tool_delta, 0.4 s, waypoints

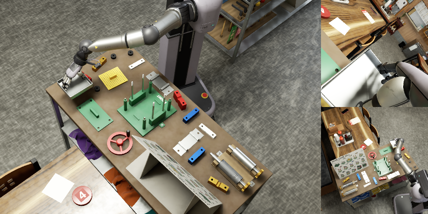R -321 1528 1118, 0 100 0, -75 0 -67, 81, tips 18 -9 104, 20 101 98, 4 102 103, -10 82 102. Base. Camera 1646, 5 84 54, 100 -6 0

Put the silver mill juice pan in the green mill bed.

R500500500500499499500t503478489i501505496m499517490r500500500 B500502500
